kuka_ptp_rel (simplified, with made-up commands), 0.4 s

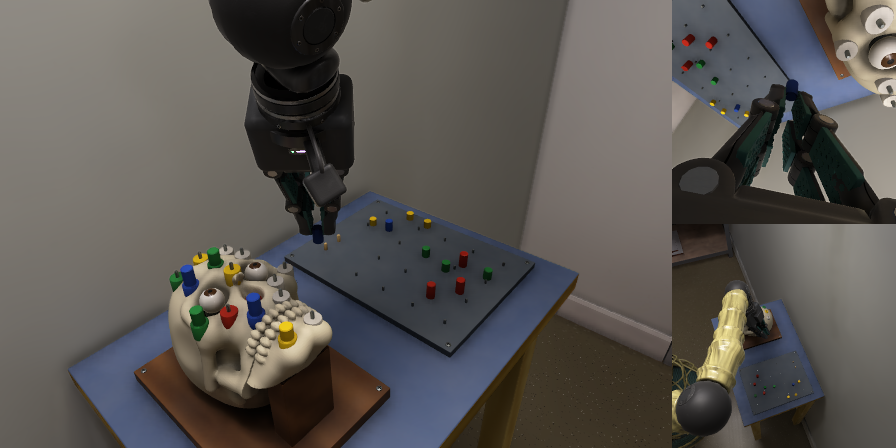R joints 136 17 63 119 -76 -78 127, 604 31 167, 34 -26 -90, 61 79 0, 10. Torso joints 461. Camera 240 244 414, 71 -46 -54, -57 -82 -5

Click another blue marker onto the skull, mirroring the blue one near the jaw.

PTP_REL {A1 1.52, A2 -5.71, A3 4.87, A4 -0.79, A5 4.34, A6 -1.43, A7 3.79}
GRIP(0.0)
